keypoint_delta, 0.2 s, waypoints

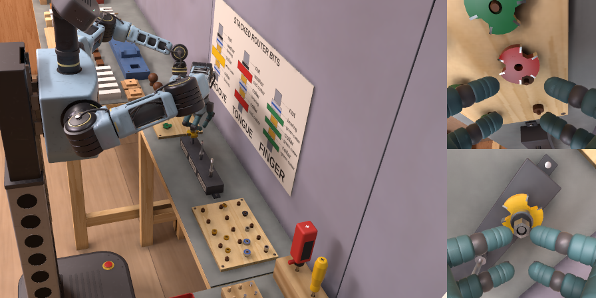R -9 939 1480, 0 100 0, 52 0 86, 13, tips 19 -15 109, 19 15 110, -19 14 109, -19 -14 109. L -87 1003 1724, 7 92 -38, 100 -4 8, 35, tips 19 26 110, 19 -25 110, -19 -25 109, -19 25 109. Base. Camera 1044, 5 57 82, 100 -9 0

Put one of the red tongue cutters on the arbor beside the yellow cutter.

R502501512521499491478499509t500500500i500501500m500500500r500501500 L500500500t500500500i500500500m500500500r500500500
